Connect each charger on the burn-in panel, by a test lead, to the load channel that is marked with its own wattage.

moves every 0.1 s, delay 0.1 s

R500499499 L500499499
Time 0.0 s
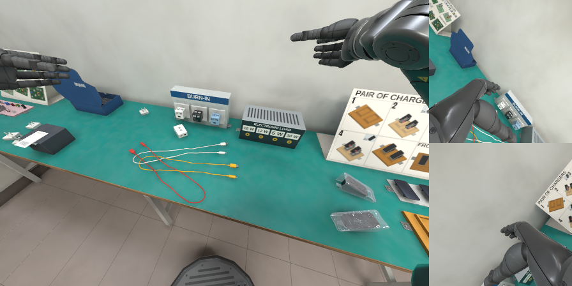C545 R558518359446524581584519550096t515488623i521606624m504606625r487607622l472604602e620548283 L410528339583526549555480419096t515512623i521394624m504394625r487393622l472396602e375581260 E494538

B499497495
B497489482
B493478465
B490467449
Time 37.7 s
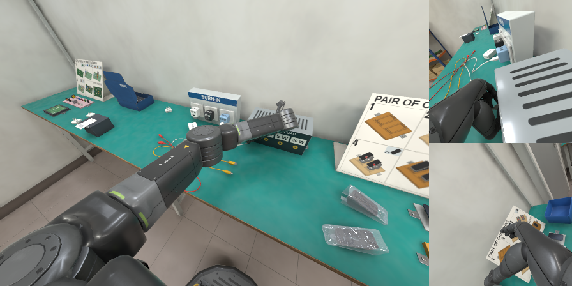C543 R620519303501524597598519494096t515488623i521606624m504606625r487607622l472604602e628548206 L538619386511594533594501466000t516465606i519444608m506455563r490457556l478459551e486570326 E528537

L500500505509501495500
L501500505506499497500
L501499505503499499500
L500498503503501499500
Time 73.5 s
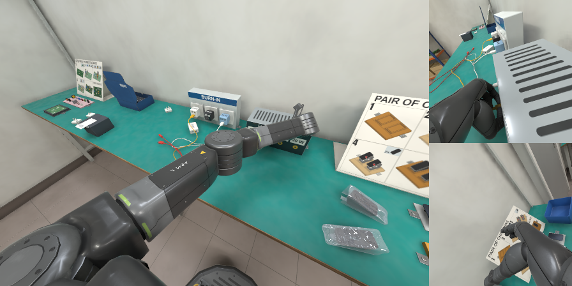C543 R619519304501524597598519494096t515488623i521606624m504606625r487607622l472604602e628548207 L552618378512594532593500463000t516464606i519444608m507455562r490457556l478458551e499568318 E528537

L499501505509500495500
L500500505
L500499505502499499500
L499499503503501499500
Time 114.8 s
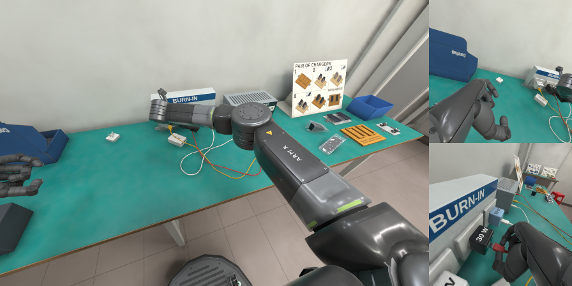C545 R474611388490590542594495533004t518533606i518559608m506545562r490543556l478542551e524557324 L400578300562561549562500422029t516483607i516423608m507456574r490460566l479460560e371552179 E481539

hold
R500500501
Rt500506497i502492495
Rt500507497i502491495
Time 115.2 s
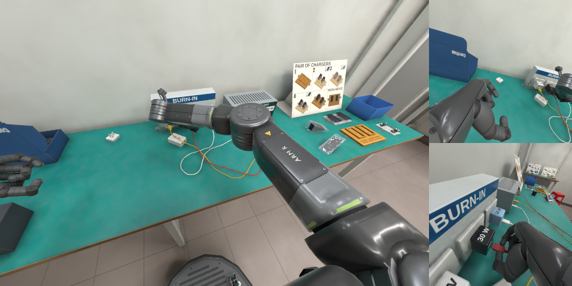C545 R474611388490590542594495533004t518533606i518559608m506545562r490543556l478542551e524557324 L400578300562561549562500422029t516483607i516423608m507456574r490460566l479460560e371552179 E481539

Rt500509496i502489494
Rt500510495i502488493
Rt501511494i503487492
Rt501514492i503485490
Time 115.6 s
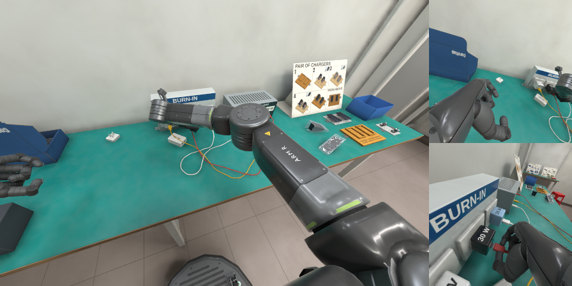C545 R474612389490590542594495533004t518533606i518559608m506545562r490543556l478542551e523557324 L400578300562561549562500422029t516483607i516423608m507456574r490460566l479460560e371552179 E481539

R501498501t502517491i503482489
R499498502500501500500i499482488
R500498502500501498500t502515492i501483489
Rt503516491
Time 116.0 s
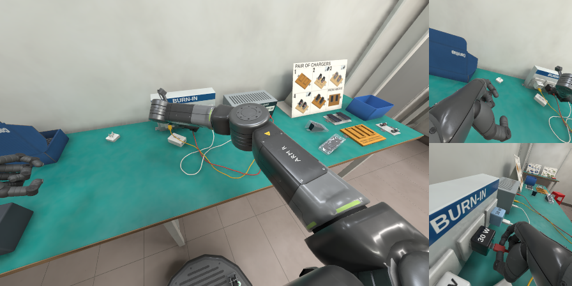C545 R474611389490590542594495533004t517533606i519560608m506545562r490543556l478542551e522558323 L400578300562561549562500422029t516483607i516423608m507456574r490460566l479460560e371552179 E481539

R501499503501501497500t503517491i503482488
R500499504501501499500
R500499504500501501500
R500498505499500505500
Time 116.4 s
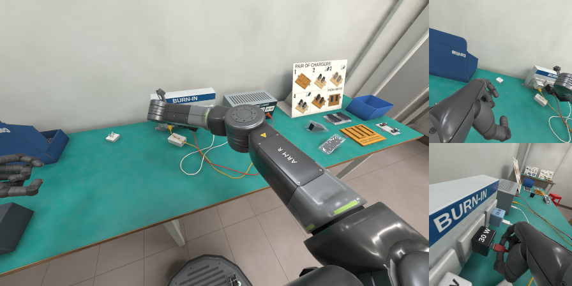C545 R474611389493590542595492532004t516533606i519560608m506545562r490543556l478542551e520558322 L400578300562561549562500422029t516483607i516423608m507456574r490460566l479460560e371552180 E481539

R500498506498500507500
R500499506
R499499506501499498500
R498499505502500493500e484507492
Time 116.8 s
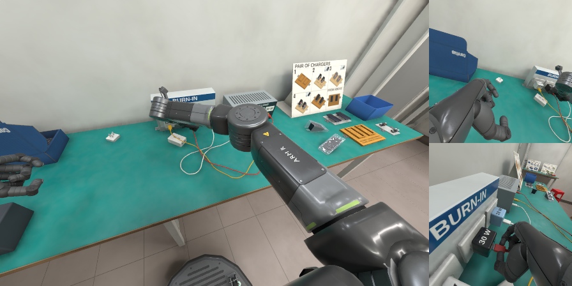C545 R474611390487590541595499532004t515534606i519560608m506545562r490543556l478542551e521558323 L400578300562561550562500422029t516483607i516423608m507456574r490460566l479460560e371552180 E481539

R498499505503500491500e481509491
R499499505502500496500t507516491e489507495
R499499505499500503500
R500499506497500510500
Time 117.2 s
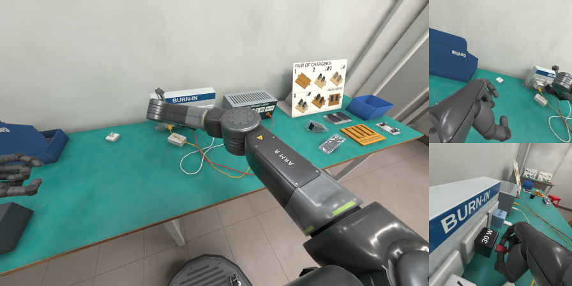C545 R474611391495590543594490532004t515534606i519560609m506545562r490543556l478542551e518560322 L400578300562561550562500422029t516483607i516423608m507456574r490460566l479460560e371552180 E481539

R500499506496500513500
hold
R500498505500500500500
R499498504502500493500
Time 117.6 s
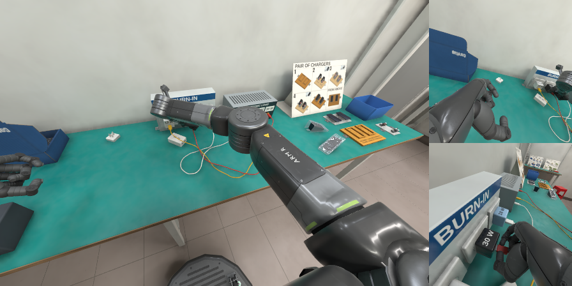C545 R473611392484590539595503532004t517533606i519560608m506545562r490543556l478542551e522559323 L400578300562561550562500422029t516483607i516423608m507456574r490460566l479460560e371552180 E481539

R499498504503500492500
R500499503503500495500
R501498502505499499500
R502498501506499502500
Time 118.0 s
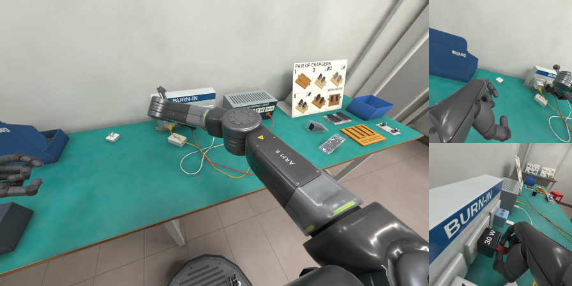C545 R473611392491590542595494532004t518533606i519560608m506545562r490543556l478542551e518560322 L400578300562561549562500422029t516483607i516423608m507456574r490460566l479460560e371552180 E481539

R503498499506499503500
R503498499505499502500
hold
hold
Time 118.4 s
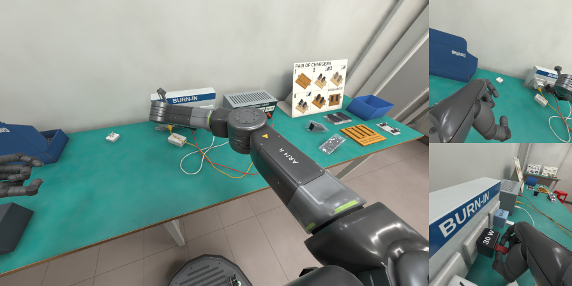C545 R473611392488587548594494533004t519533606i519559608m506545562r490543556l478542551e523560323 L400578300562561549562500422029t516483607i516423608m507456574r490460566l479460560e371552179 E481539

hold
R502498499
hold
hold
R501498501497502500500
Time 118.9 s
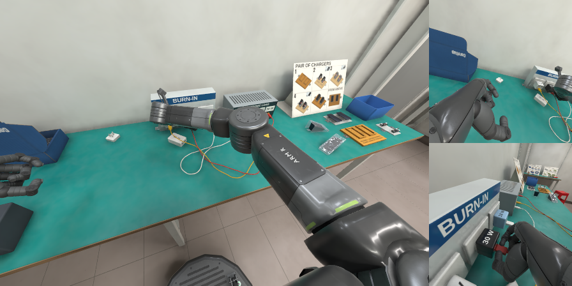C545 R473611392488586549594494533004t519533607i519559608m506545562r490543556l478542551e523560323 L400578300562561549562500422029t516483607i516423608m507456574r490460566l479460560e372552179 E481539

R500498503492504499500t502516492i503484490
R500499504492504497500t502517490i503483488
R500499504496502496500
R500499504499500499500
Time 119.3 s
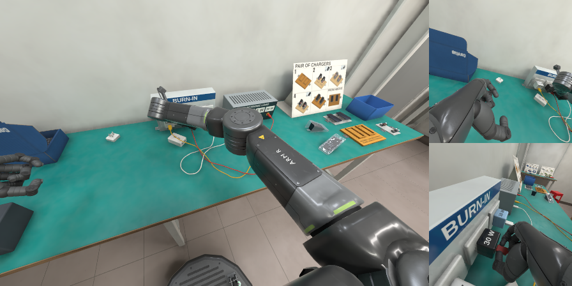C545 R473611392492590542595494530004t518533607i518559608m506545562r490543556l478542551e516560321 L400578300562561550562500422029t516483607i516423608m507456574r490460566l479460560e371552180 E481539

R500499504499500503500
R500499505499500507500
R500499505498500507500
R500499505500499503500
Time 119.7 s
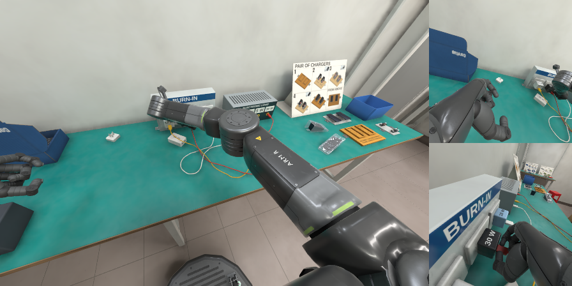C545 R473611393489591541595498530004t517533607i519559608m506545562r490543556l478542551e518560322 L400578300562561550562500422029t516483607i516423608m507456574r490460566l479460560e371552180 E481539

R500499505501499497500
R500498504504499496500
R500498503505500498500
R501498502507499501500
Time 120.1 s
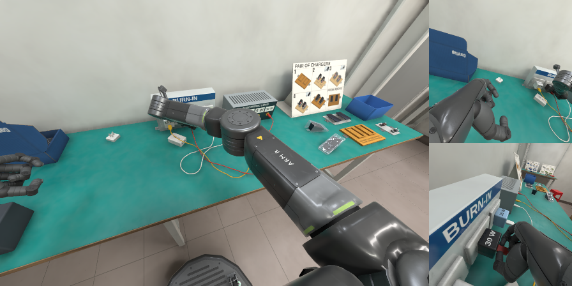C545 R473611393490590543595496531004t517533606i519559608m506545562r490543556l478542551e518560322 L400578300562561550562500422029t516483607i516423608m507456574r490460566l479460560e371552180 E481539

R501498501507499502500
R501498501
R501498501502499501500
hold
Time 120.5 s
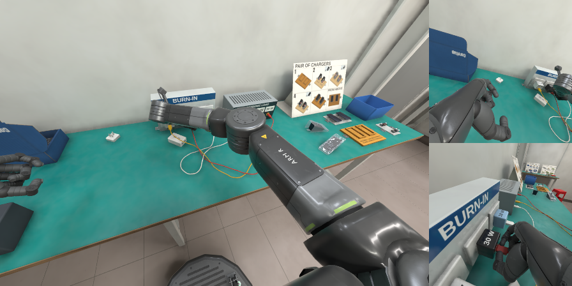C545 R473611392488587549595495531004t518533606i519559608m506545562r490543556l478542551e522560323 L400578300562561549562500422029t516483607i516423608m507456574r490460566l479460560e371552179 E481539

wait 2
Rt503511495i502489494
R501498501t500502499i500498499
Rt500499500i500501500
Rt500498500i499502500
R501499500t501497501i500502500
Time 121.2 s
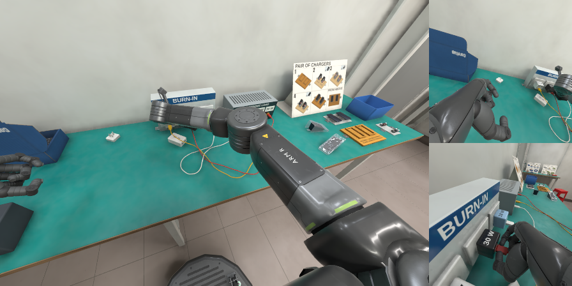C545 R473611393488586549595496532006t517532607i519560609m506545562r490543556l478542551e522560323 L400578300562561549562500422029t516483607i516423608m507456574r490460566l479460560e371552179 E481539

R501499499t501497501i500502500
Rt500493499i499508499m500499503r500499502l500499502
Rt499487499i498512499m500499506r500497504l501497503
Rt497486500i498514500r500498506l501498505
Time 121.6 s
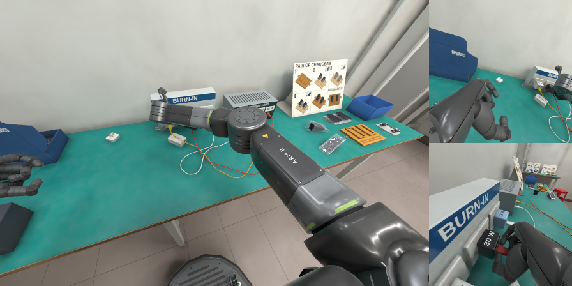C545 R473611393488586549595496532014t518526607i518566608m506544564r490542557l478541552e522559323 L400578300562561549562500422029t516483607i516423608m507456574r490460566l479460560e371552179 E481539

Rt498492500i498509500m500500506r500499505l500499503
Rt499498500i499504500m500500506r500500504l500500502
Rr500500504l500500502
Rm500500503r500500502
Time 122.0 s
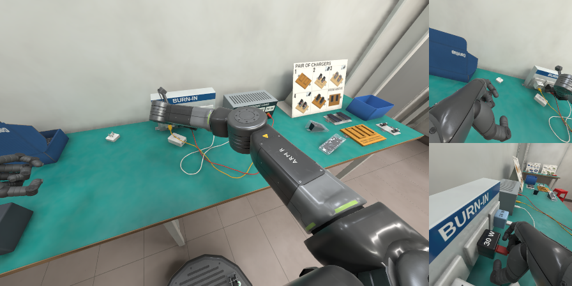C545 R473611392488586549595496532029t516516607i516577608m506544572r490540563l478539556e522559323 L400578300562561549562500422029t516483607i516423608m507456574r490460566l479460560e371552179 E481539

Rr500500502l501500502
Rl501500502
hold
R502495498
R503484495501500500500
R506475489504500502500
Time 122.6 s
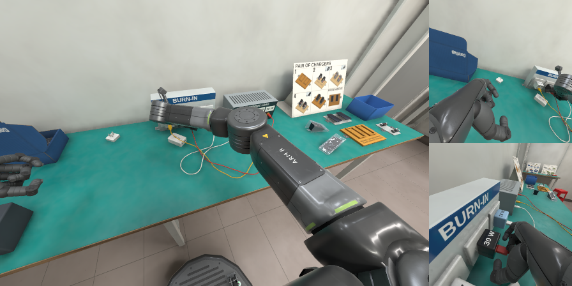C545 R473610392488586549595496532028t516517607i516577608m506544574r490540566l479539559e523558323 L400578300562561549562500422029t516483607i516423608m507456574r490460566l479460560e371552179 E481539

R510471478508499506500
R518473469511497508500
R530476466511492509500e561474512
R540479468509488507500e569472508
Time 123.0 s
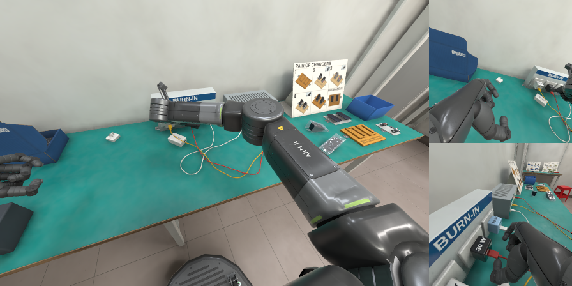C545 R476601386482581556594498533028t516517607i516577608m506544574r490540566l479539559e534554327 L400578300562561549562500422029t516483607i516423608m507456574r490460566l479460560e372552179 E481539

R550482471507484506500e578474502
R554484473504482504500
R556484475504480504500
R556484475503480504500
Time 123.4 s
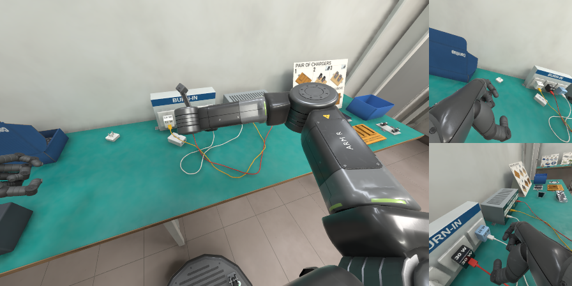C545 R491594375465573559587501550028t516517607i516577608m506544574r490540566l479539559e562545328 L400578300562561549562500422029t516483607i516423608m507456574r490460566l479460560e371552179 E481539

R555484475503480504500
R555484475503480504500
R555484475504480503500
R555484476504480503500
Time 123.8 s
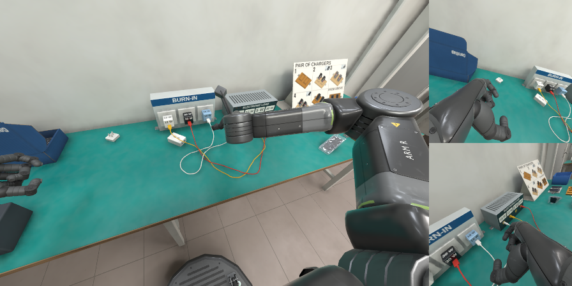C545 R513587364445568549569502573028t516517607i516577608m506544574r490540566l479539559e603544311 L399578300562561549562500422029t516483607i516423608m507456574r490460566l479460560e371552179 E481539

R551485478504482503500
R545486481504484503500
R535489484503487503500
R525492489502490502500
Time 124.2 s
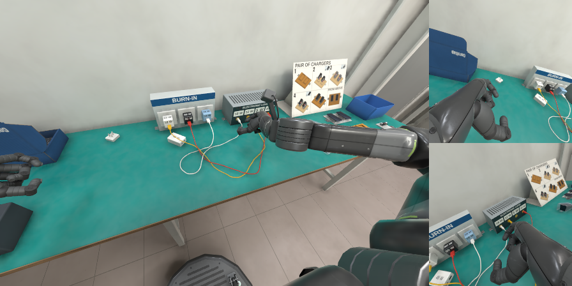C545 R531581356433563539550500586028t516517607i516577608m506544574r490540566l479539559e625551285 L399578300562561550562500422029t516483607i516423608m507456574r490460566l479460560e371552179 E481539

R514496495
R506498499500498501500
hold
R500500501
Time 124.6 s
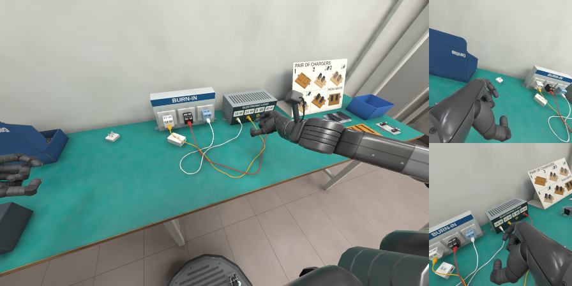C545 R535580353429562535544500590028t516517607i516577608m506544574r490540566l479539559e628554278 L399578300562561550562500422029t516483607i516423608m507456574r490460566l479460560e371552179 E481539

hold
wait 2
R499501501
hold
R499501501
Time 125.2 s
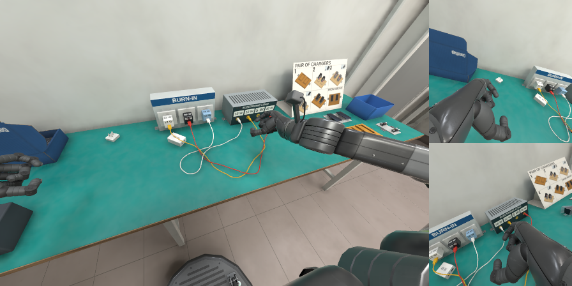C545 R535580354429561535544500590028t516517607i516577608m506544574r490540566l479539559e628554278 L399578300562561549562500422029t516483607i516423608m507456574r490460566l479460560e371552179 E481539

hold
hold
hold
hold
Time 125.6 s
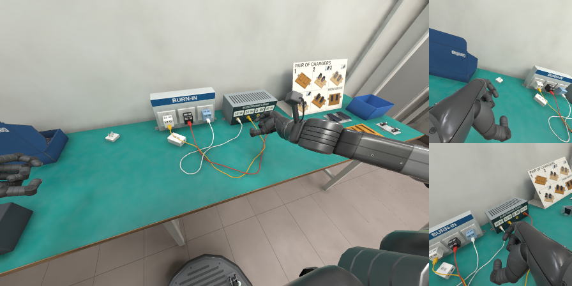C545 R535580354429561535544500590028t516517607i516577608m506544574r490540566l479539559e628554278 L399578300562561549562500422029t516483607i516423608m507456574r490460566l479460560e371552179 E481539

hold
hold
hold
hold
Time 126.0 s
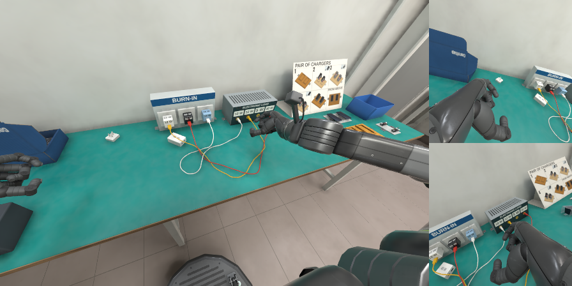C545 R535580354429561535544500590028t516517607i516577608m506544574r490540566l479539559e628554278 L399578300562561549562500422029t516483607i516423608m507456574r490460566l479460560e371552179 E481539

done
